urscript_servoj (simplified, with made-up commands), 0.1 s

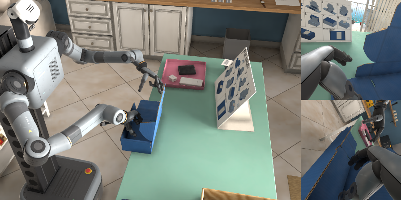R joints 46 51 -62 115 60 -42 -29, 549 -4 868, 41 6 -91, -3 100 5, 66, tips 17 6 123, 27 89 125, 6 88 125, -13 40 66. L joints -4 43 3 116 68 -54 34, 550 272 898, 9 -71 -70, -99 -12 -1, 96, tips 17 11 122, 29 -103 125, 6 -105 125, -13 -40 66. Torso joints 633. Base. Camera 912 -1077 1985, -20 74 -64, 97 25 -2
right: servoj([0.8100, 0.8928, -1.0748, 1.9990, 1.0490, -0.7361, -0.5081])
right: rq_move(79)
right: set_thumb([0.017, 0.006, 0.123])
right: set_index([0.027, 0.089, 0.125])
right: set_middle([0.006, 0.088, 0.125])
right: set_ring([-0.013, 0.040, 0.066])
left: servoj([-0.0710, 0.7560, 0.0458, 2.0269, 1.1850, -0.9456, 0.5890])
left: rq_move(0)
left: set_thumb([0.017, 0.011, 0.122])
left: set_index([0.029, -0.103, 0.125])
left: set_middle([0.006, -0.105, 0.125])
left: set_ring([-0.013, -0.040, 0.066])
set_torso([0.633])
set_base([0.000, 0.000, 0.0000])

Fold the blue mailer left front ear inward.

right: servoj([0.7978, 0.8082, -1.1200, 1.8520, 1.0367, -0.6692, -0.5721])
right: set_thumb([0.017, 0.005, 0.123])
right: set_ring([-0.013, 0.041, 0.066])
left: servoj([-0.0711, 0.7558, 0.0458, 2.0261, 1.1861, -0.9450, 0.5878])
left: rq_move(1)
left: set_thumb([0.017, 0.011, 0.123])
left: set_index([0.029, -0.105, 0.125])
left: set_middle([0.006, -0.106, 0.125])
left: set_ring([-0.013, -0.040, 0.067])
set_base([0.000, 0.000, -0.0003])
